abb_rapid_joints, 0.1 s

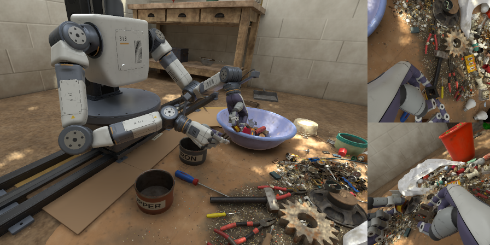R joints 21 21 -52 106 -30 -53 136, 589 -9 230, 62 68 -38, 75 -66 4, 20, tips 18 24 124, 14 73 125, 6 45 62, -10 43 56, -22 42 51. L joints 38 14 -28 94 38 -87 113, 623 35 271, 15 -86 -49, -45 -50 74, 11, tips 14 -28 124, 15 -63 125, 6 -45 62, -10 -43 56, -22 -41 51. Torso joints 40. Base. Camera 764 -627 577, -45 79 -42, 86 51 5
T_ROB_R: MoveAbsJ [21.1,21.3,-52.2,105.7,-29.9,-53.1,136.3], vmax, fine, tool0;
T_ROB_R: g_MoveTo 19.5;
T_ROB_R: Set_thumb [18.1,24.5,124.5];
T_ROB_R: Set_index [13.9,73.2,125.1];
T_ROB_R: Set_middle [6.1,44.9,62.2];
T_ROB_R: Set_ring [-10.1,43.3,55.6];
T_ROB_R: Set_little [-21.9,41.9,50.8];
T_ROB_L: MoveAbsJ [38.0,14.1,-27.9,93.9,38.4,-87.5,112.8], vmax, fine, tool0;
T_ROB_L: g_MoveTo 11.4;
T_ROB_L: Set_thumb [14.2,-27.5,124.4];
T_ROB_L: Set_index [15.2,-62.9,125.3];
T_ROB_L: Set_middle [6.4,-44.9,62.5];
T_ROB_L: Set_ring [-9.8,-43.0,55.7];
T_ROB_L: Set_little [-21.7,-41.4,51.2];
Set_torso [39.5];
Set_base [0.0,0.0,0.0];

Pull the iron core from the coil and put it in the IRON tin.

T_ROB_R: MoveAbsJ [21.9,22.0,-54.2,106.8,-27.8,-54.2,132.6], vmax, fine, tool0;
T_ROB_R: g_MoveTo 4.5;
T_ROB_R: Set_thumb [19.9,56.5,112.5];
T_ROB_R: Set_index [19.6,42.6,115.0];
T_ROB_R: Set_middle [6.0,44.9,62.1];
T_ROB_R: Set_ring [-10.3,43.6,55.4];
T_ROB_R: Set_little [-21.5,41.9,50.8];
T_ROB_L: MoveAbsJ [40.9,16.5,-26.7,93.4,39.3,-87.9,109.0], vmax, fine, tool0;
T_ROB_L: g_MoveTo 0.0;
T_ROB_L: Set_thumb [17.8,-59.5,111.4];
T_ROB_L: Set_index [21.0,-32.8,111.3];
T_ROB_L: Set_middle [6.3,-45.0,62.5];
T_ROB_L: Set_ring [-10.0,-42.4,56.0];
T_ROB_L: Set_little [-21.0,-40.5,52.0];
